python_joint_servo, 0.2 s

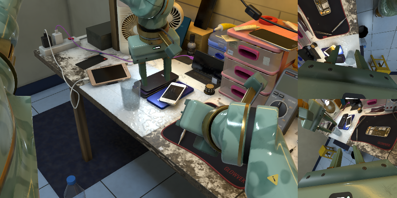R joints 73 12 -65 110 -137 69 15, 451 153 205, 13 82 -55, 81 -41 -42, 34. L joints -20 119 27 122 121 -84 -23, 451 368 181, 11 13 -99, -99 8 -9, 48. Torso joints 228. Camera 215 -235 568, 28 77 -57, 94 -34 0
right.servo_j([1.278, 0.212, -1.129, 1.911, -2.389, 1.205, 0.270])
right.gripper.move(0.034)
left.servo_j([-0.342, 2.079, 0.469, 2.122, 2.111, -1.472, -0.406])
left.gripper.move(0.048)
torso.move(0.228)

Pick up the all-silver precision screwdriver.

right.servo_j([1.055, 0.163, -1.030, 1.874, -2.445, 1.087, 0.480])
left.servo_j([-0.494, 2.135, 0.548, 2.074, 2.012, -1.398, -0.630])
